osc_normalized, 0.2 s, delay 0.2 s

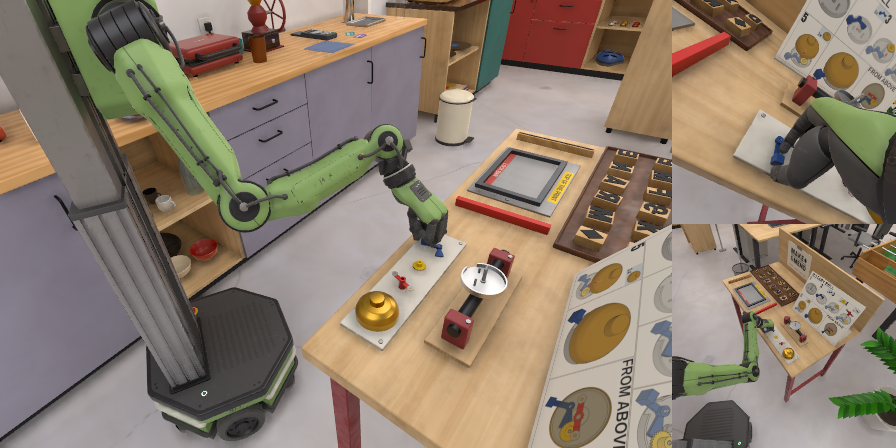R 513 -455 885, 0 0 -100, 42 -91 0, 10, tips 15 28 124, 15 64 125, 6 44 74, -10 40 66. Base. Camera 123 -966 1416, 28 74 -61, 92 -39 -5

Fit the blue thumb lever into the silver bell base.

[-0.014, -0.003, 0.002, -0.009, -0.003, -0.007, 0.95, 0.000, -0.011, 0.001, 0.000, -0.017, 0.000, 0.000, 0.000, 0.000, 0.000, 0.000, 0.000, 0.000, 0.000, 0.000]
